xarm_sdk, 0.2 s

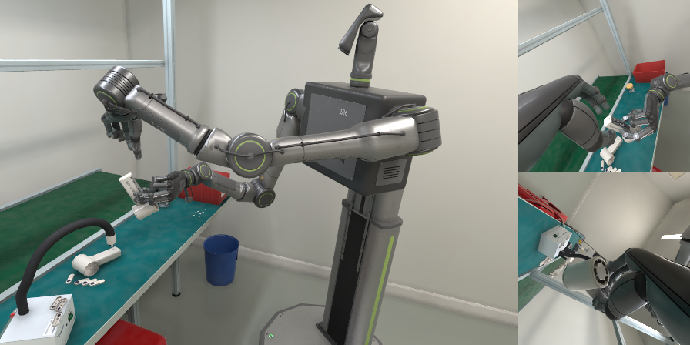R 705 -235 274, 99 -11 -1, 11 99 5, 23, tips 20 35 147, 28 75 149, 8 76 149, -12 51 67, -26 49 61. L 714 -169 447, -15 -18 -97, -1 98 -18, 42, tips 18 -26 147, 28 -86 149, 8 -86 149, -12 -48 78, -25 -47 71. Camera 829 779 731, -45 -82 -35, -88 46 7
right.set_servo_cartesian([705.0, -235.4, 273.5, 96.0, 86.9, 89.4])
right.set_gripper_position(169)
right.move_thumb(20.4, 34.9, 147.5)
right.move_index(27.9, 75.4, 149.0)
right.move_middle(7.8, 75.5, 148.5)
right.move_ring(-12.3, 50.6, 66.8)
right.move_little(-26.2, 49.3, 60.8)
left.set_servo_cartesian([714.0, -168.5, 447.5, -169.3, -8.6, 179.2])
left.set_gripper_position(315)
left.move_thumb(18.2, -25.7, 147.5)
left.move_index(28.1, -85.8, 149.2)
left.move_middle(7.8, -86.0, 148.7)
left.move_ring(-11.6, -47.5, 78.3)
left.move_little(-25.1, -46.6, 70.6)

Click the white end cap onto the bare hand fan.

right.set_servo_cartesian([705.3, -266.2, 246.7, 136.4, 77.0, 121.3])
right.set_gripper_position(58)
right.move_thumb(23.2, 70.0, 133.4)
right.move_index(25.5, 57.9, 142.7)
right.move_middle(6.7, 59.0, 140.7)
right.move_ring(-12.1, 50.0, 66.8)
right.move_little(-25.7, 49.2, 60.7)
left.set_servo_cartesian([715.1, -167.7, 452.4, -169.1, -8.8, 179.2])
left.move_thumb(18.4, -25.6, 147.3)
left.move_index(28.1, -86.1, 149.3)
left.move_middle(7.8, -85.9, 148.7)
left.move_ring(-11.7, -47.8, 78.2)
left.move_little(-24.8, -46.5, 70.5)
